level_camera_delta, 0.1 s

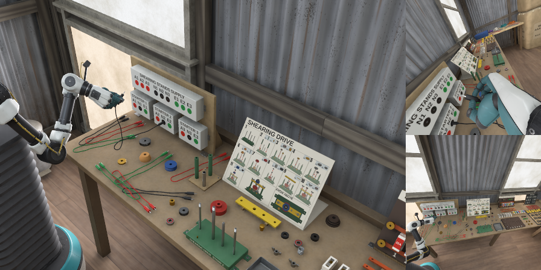R -352 963 1580, 69 52 50, 58 0 -81, 2, tips 18 34 107, 18 57 108, 7 45 63, -10 43 56, -22 42 51. Base. Camera 1271, 0 59 81, 100 0 0

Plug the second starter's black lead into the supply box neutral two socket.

R542511530490496513498t500505498i501494497m500500500r500500500l500500500
